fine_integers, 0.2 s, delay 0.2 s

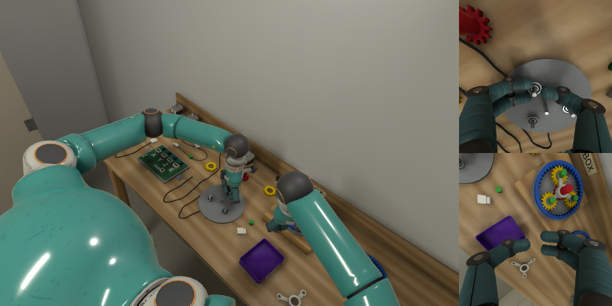R 463 -251 143, 33 -1 -94, 79 -55 28, 14, tips 0 -16 129, 12 15 130, -12 15 130. L 505 -7 12, 0 0 -100, -51 -86 0, 12, tips 0 16 128, 12 -13 129, -12 -13 129. Base. Camera 11 -365 782, 58 45 -68, 67 -73 9
46341,-25074,14279,25912,13918,4340,1404,0,-1607,12906,1152,1506,13041,-1151,1507,13040,50500,-743,1194,30265,-8315,65,1182,0,1572,12762,1151,-1296,12877,-1151,-1344,12868,0,0,0

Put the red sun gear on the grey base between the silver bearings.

46347,-25064,14333,25908,13912,4348,1405,0,-1627,12912,1152,1518,13034,-1151,1469,13016,51286,-487,4056,30249,-8092,524,3426,0,2554,12979,1151,-2498,13063,-1151,-2497,13027,-5,7,2
